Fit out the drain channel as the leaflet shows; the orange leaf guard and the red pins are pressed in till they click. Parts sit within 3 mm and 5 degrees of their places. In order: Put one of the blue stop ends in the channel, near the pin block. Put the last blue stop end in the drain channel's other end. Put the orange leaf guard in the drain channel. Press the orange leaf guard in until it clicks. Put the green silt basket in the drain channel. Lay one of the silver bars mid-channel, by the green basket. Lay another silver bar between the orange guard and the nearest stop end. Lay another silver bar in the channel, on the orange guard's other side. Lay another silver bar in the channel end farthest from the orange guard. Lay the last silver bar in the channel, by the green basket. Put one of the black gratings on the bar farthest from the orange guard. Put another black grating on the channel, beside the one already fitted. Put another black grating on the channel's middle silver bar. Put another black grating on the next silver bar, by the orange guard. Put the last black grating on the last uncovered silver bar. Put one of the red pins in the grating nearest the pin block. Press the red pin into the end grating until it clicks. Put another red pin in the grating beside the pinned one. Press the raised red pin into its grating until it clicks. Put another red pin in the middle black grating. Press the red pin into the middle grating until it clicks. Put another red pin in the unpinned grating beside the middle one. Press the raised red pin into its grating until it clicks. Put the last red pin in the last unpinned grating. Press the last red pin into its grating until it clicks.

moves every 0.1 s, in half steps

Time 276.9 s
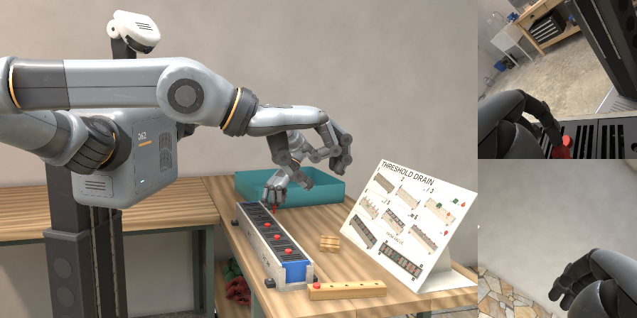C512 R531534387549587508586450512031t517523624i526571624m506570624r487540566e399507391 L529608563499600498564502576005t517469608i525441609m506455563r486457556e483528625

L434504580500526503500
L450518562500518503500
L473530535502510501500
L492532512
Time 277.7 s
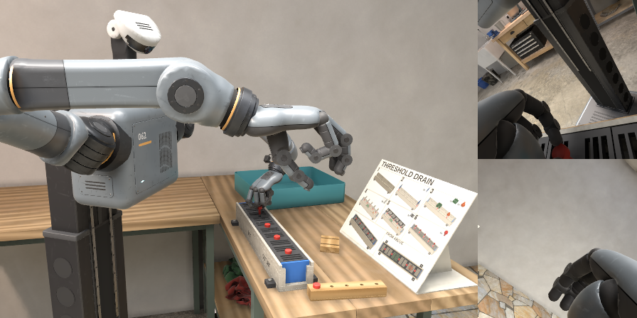C512 R531534387549587508586450512031t517523624i526571624m506570624r487540566e399507391 L519614574498600498573502568005t517469608i525441609m506455563r486457556e478518625

hold
hold
L502504501500500503500t502492497i500508496m500500501r500500501
L502508501502500504500t502490496i499509495
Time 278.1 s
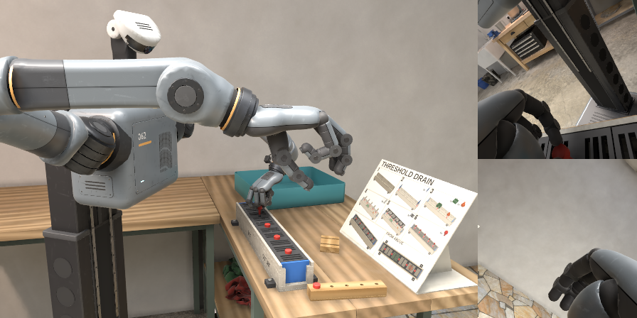C512 R531534387549587508586450512031t517523624i526571624m506570624r487540566e399507391 L520614574497600499573503568005t517469608i525441609m506455564r486457556e478519625

L500508500502500504500i499510495
L500508500
L500506500m500500499
L500506500
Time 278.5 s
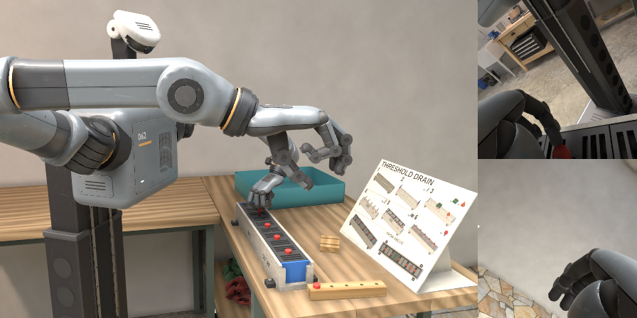C512 R531534387549587508586450512031t517523624i526571624m506570624r487540566e399507391 L520616574495600499573504568005t517470608i525441609m506455563r486457557e479522625

L500506500
L500508500
L500508500
L500508500
